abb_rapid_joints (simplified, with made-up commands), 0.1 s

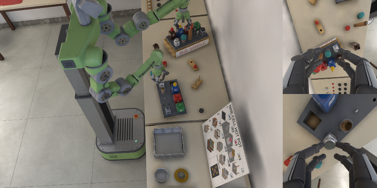R joints -39 -15 60 62 128 137 -64, 397 59 87, 0 0 -100, -63 -78 0, 28, tips 18 -22 146, 18 22 146, -18 19 146, -18 -19 145. L joints 15 29 76 10 65 -154 44, 591 337 311, 0 0 -100, -99 11 0, 42, tips 18 29 147, 18 -29 147, -18 -29 147, -18 29 147. Torso joints 749. Base. Camera 424 -1126 1612, -9 57 -82, 99 -1 -11
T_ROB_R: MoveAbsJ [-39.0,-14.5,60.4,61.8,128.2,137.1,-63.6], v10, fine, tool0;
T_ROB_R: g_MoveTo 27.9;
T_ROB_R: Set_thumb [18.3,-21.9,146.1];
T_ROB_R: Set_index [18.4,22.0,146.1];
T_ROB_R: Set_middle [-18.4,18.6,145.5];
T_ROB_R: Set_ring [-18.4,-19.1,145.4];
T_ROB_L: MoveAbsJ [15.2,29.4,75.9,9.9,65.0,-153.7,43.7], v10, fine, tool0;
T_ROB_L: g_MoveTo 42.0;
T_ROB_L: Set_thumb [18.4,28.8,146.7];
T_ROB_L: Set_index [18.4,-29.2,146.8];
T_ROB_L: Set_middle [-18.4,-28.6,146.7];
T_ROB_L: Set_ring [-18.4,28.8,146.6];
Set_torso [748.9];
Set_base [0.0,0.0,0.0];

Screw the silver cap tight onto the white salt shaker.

T_ROB_R: g_MoveTo 10.6;
T_ROB_R: Set_thumb [18.3,-4.3,139.2];
T_ROB_R: Set_index [18.4,-3.3,135.6];
T_ROB_R: Set_middle [-18.4,-4.4,135.4];
T_ROB_R: Set_ring [-18.4,3.4,135.8];
T_ROB_L: g_MoveTo 42.3;
T_ROB_L: Set_index [18.4,-29.9,146.7];
T_ROB_L: Set_middle [-18.4,-28.1,146.7];
T_ROB_L: Set_ring [-18.4,28.5,146.9];
Set_base [0.1,0.0,0.0];
